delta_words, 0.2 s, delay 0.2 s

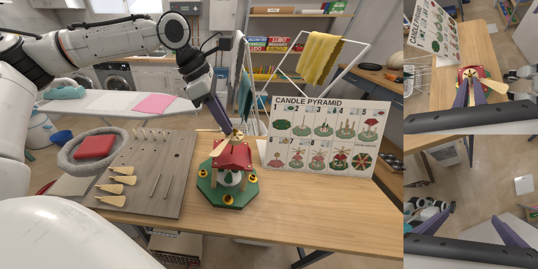R 470 379 -194, 0 100 0, 86 0 -51, 128. L 74 251 346, 50 87 -4, -13 2 -99, 14. Base. Head 31 39. Camera 512, 0 63 78, 100 0 0

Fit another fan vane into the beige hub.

L left 8 up 12 away 1 tipaway 0 close 1 B500500500 E499500
